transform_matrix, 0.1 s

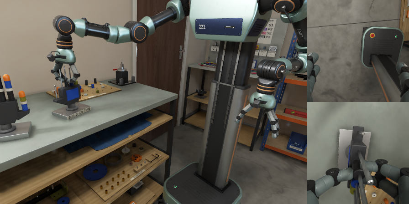R 678 -358 1000, 4 -9 -99, 52 -85 10, 8, tips 0 -14 129, 12 11 130, -12 11 130. L 151 262 876, 0 0 -100, 0 -100 0, 126, tips 0 75 145, 12 -74 147, -12 -74 147. Base. Camera 924 481 1226, -63 -69 -36, -75 66 4
right matrix: 0.854 0.519 0.044 0.678 0.520 -0.849 -0.092 -0.358 -0.010 0.101 -0.995 1.000; gripper: 0.008; thumb: 0.000 -0.014 0.129; index: 0.012 0.011 0.130; middle: -0.012 0.011 0.130
left matrix: 1.000 0.000 -0.003 0.151 0.000 -1.000 0.001 0.262 -0.003 -0.001 -1.000 0.876; gripper: 0.126; thumb: 0.000 0.075 0.145; index: 0.012 -0.074 0.147; middle: -0.012 -0.074 0.147
base: 0.000 0.000 0.000

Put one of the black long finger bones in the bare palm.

right matrix: 0.854 0.519 0.046 0.678 0.521 -0.849 -0.092 -0.359 -0.009 0.102 -0.995 1.000; gripper: 0.000; thumb: 0.000 -0.011 0.127; index: 0.012 0.008 0.129; middle: -0.012 0.006 0.128
left matrix: 1.000 0.000 -0.002 0.151 0.000 -1.000 0.001 0.262 -0.002 -0.001 -1.000 0.876
